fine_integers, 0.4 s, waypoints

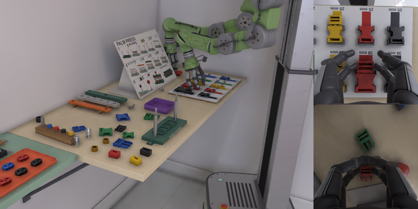R 484 -428 29, -4 -6 -100, -80 60 0, 0, tips 18 -8 142, 18 4 140, -18 20 146, -18 -21 146. L 320 -111 31, -34 15 -93, 41 91 0, 53, tips 18 35 147, 18 -34 147, -18 -28 145, -18 27 146. Base. Camera 412 1773 657, 6 -93 -37, -100 -8 4
48446,-42761,2922,13711,-27591,499,0,1808,-777,14172,1842,366,13972,-1842,2043,14592,-1842,-2060,14602,31958,-11057,3079,-5728,-27027,-1125,5319,1836,3520,14693,1842,-3400,14677,-1842,-2792,14536,-1842,2740,14553,0,0,0

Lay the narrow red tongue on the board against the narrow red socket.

47916,-42321,9515,13660,-27618,492,2174,1810,-1873,14664,1842,1879,14669,-1842,1736,14678,-1842,-1684,14658,31958,-10962,3482,-5736,-27042,-1105,6714,1836,4169,14689,1842,-4205,14672,-1842,-3296,14515,-1842,3234,14525,6,3,2
